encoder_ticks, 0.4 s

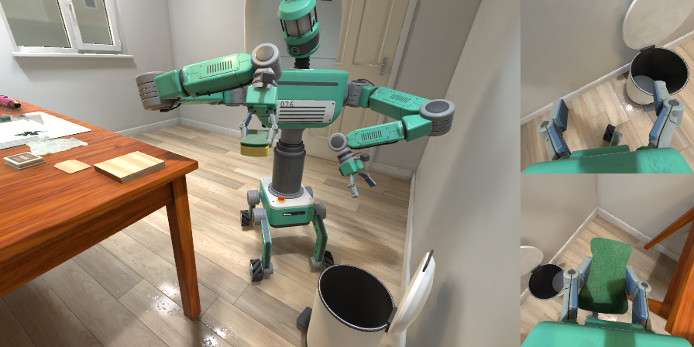R joints 96 47 104 119 59 102 85, 549 -278 875, 64 -21 -74, -35 -94 -3, 44. L joints 88 22 60 134 42 109 147, 388 184 604, 61 36 -70, 50 -86 0, 116. Torso joints 60. Base. Camera 1071 -380 1059, -87 19 -45, 19 98 4
3141,2581,3236,3398,2725,3210,3012,44,3049,2296,2736,3572,2530,3287,3724,116,60,0,0,2048

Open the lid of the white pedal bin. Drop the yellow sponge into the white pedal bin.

3103,2432,3188,3289,2660,3183,3057,42,3050,2296,2737,3572,2531,3288,3724,116,59,0,0,2048
